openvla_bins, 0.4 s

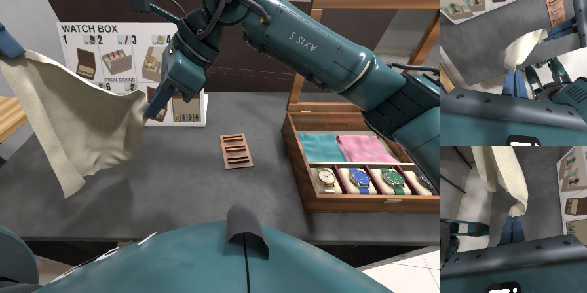R -123 -70 341, -65 59 48, -18 -73 65, 2. L -260 -124 226, 10 60 80, 84 37 -39, 2. Base. Head 6 49. Camera 431, 0 -66 -75

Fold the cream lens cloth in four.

138 126 119 130 146 123 0 125 132 135 131 161 164 4 128 128 128 128 128
